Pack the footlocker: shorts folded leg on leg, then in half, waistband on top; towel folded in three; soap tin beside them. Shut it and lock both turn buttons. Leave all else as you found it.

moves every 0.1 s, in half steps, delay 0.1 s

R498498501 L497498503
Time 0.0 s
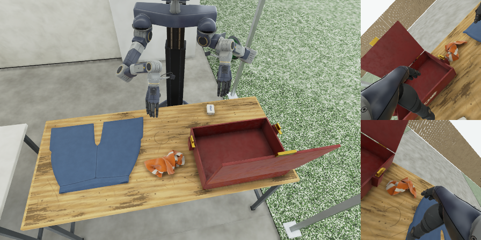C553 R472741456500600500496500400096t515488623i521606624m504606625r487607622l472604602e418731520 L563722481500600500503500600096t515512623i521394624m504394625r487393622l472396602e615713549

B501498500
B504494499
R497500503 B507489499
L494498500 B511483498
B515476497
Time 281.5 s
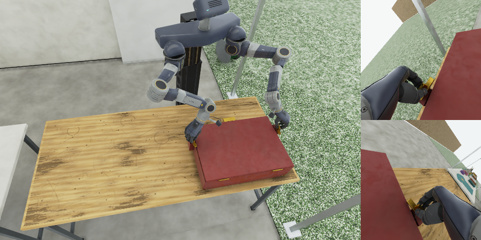C553 R527774423499600500429499429003t518542623i520562626m504557625r488553620l473555609e476691442 L663774449501600500409501540002t520458624i519438626m506444625r488450619l472446609e662702533

R501500504t501498500i502502500m500502500r500502500l500502500 L498498504t501502500i502498500m502498500r500497500l500497500
Rt500498500i501503500m500503500r500503500l500504500 L500498503t500503500i501497500m501497500r500496500l500496500
L500498503501500502500t500503500r500496500l500496500
Rt500499500
R498498501m500500499 L498500501t499504500i501500500r500496501l500497500
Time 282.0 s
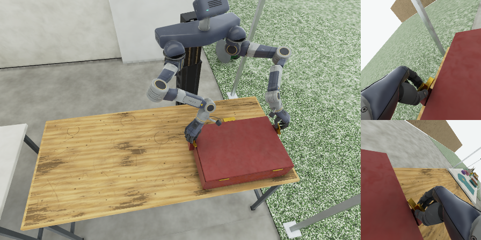C553 R527774423500600500430500429010t518539623i520566626m504561625r488556620l473559609e476691442 L663774449500600500409500541010t520462624i519435626m506440625r488446619l472442609e662702534

R498498501i500499499 Lt497504500i501503500m499500500r500495501l500495500
Lt496503501i501504500r500495501
Ri500499499 Li501504500
R497498503500498500500 L500498503t499501500i501504499
R491498505500494500500i500498500 L502498506i500505499
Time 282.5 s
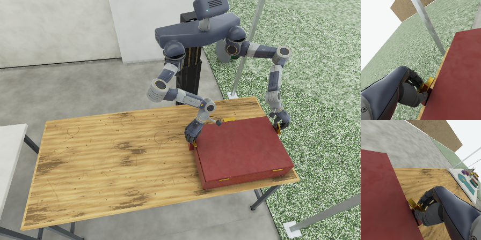C553 R527774423500600500430500429010t518539623i520566625m504561624r488556620l473560609e476691442 L663774449500600500409500541014t517466625i520436626m505440625r488440621l472437609e662702534

R488498505500492500500m500499500 L502498509
R487498506499492498500m500498500 L502498509i500504499
R488498505499486498500i500498500 L502498506500508500500
R491500502500476500500t499501499i500498500 L501498504499520498500e506494516
R496500501501472502500 L500498503499528498500t499499500
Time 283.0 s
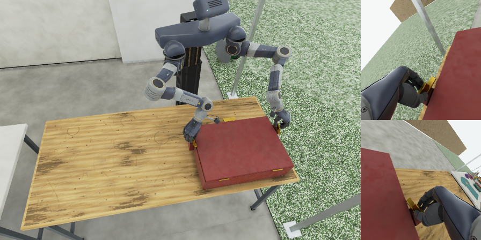C553 R525774424500600500436500423010t520537624i520564625m504560624r488556620l473560609e472690444 L664774451500600500410500543013t517468624i521440626m505440625r488440621l472437609e663702536

R496498501500474500500t497502498e486486509 L500498503500530500500i500501499
R496498501500474500500 L500498503500530500500t498498500
R497498503500474500500t497503498 L498498501500530500500
R497498500500474500500t494499501i501498500m500501501r499502501l500501500 L498498501500530500500t496497499e504494520
R497498500498472501500t496505499i501494498m501500500r499500501l500499500 L498498501500532500500i500502500
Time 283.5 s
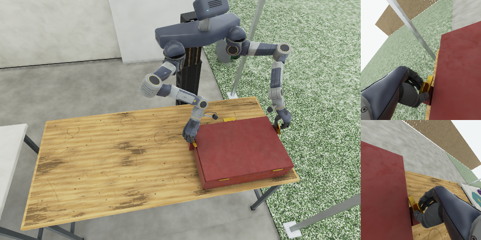C553 R525774424500600501456500410011t520536623i520563626m504559624r488556620l473560609e467686446 L664774451500600500423500564015t519468625i521438625m505440625r488440621l472437609e665701542

R497500500499472498500t497513496i500490497m501497499 L498498501499534498500t494496499
R498500501500472500500t498517494i500489496e466512513 L497498500497532500500i500504500
R498500501500472500500t496514495i500490497 L497498500498532501500t491495499i500504499
R500500500499472498500t494511496i501490497 L497498500500530500500t490495498i501505499
R500500500499478498500t493509497i501491498m500501500 L497498500500522500500t489495498
